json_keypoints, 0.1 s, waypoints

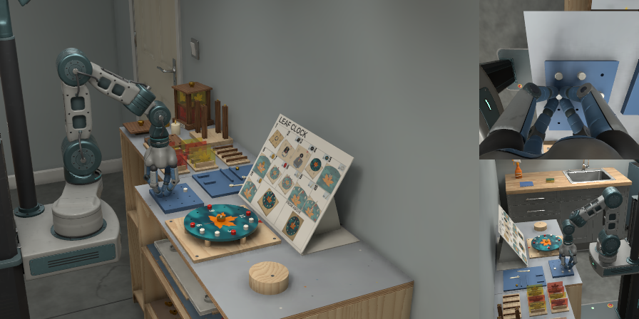R 350 140 23, 0 0 -100, 72 -69 0, 11, tips 0 -15 158, 15 0 158, 0 15 158, -15 0 158. Base. Camera -140 -1639 871, 37 85 -38, 92 -39 0
{"arm": {"points": [349.9, 139.8, 142.8, 339.0, 150.4, 22.7, 361.1, 129.0, 22.8], "thumb": [0.0, -15.0, 158.2], "index": [14.6, 0.0, 158.2], "middle": [0.0, 14.7, 158.5], "ring": [-14.6, 0.0, 158.4]}, "base": [0.0, 0.0, 0.000]}

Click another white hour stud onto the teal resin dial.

{"arm": {"points": [350.0, 140.2, 141.0, 342.4, 147.0, 21.0, 356.7, 133.1, 21.0], "thumb": [0.0, -9.3, 155.1], "index": [7.8, 0.0, 154.0], "middle": [0.0, 5.7, 153.6], "ring": [-6.5, 0.0, 153.5]}, "base": [0.1, 0.0, 0.000]}
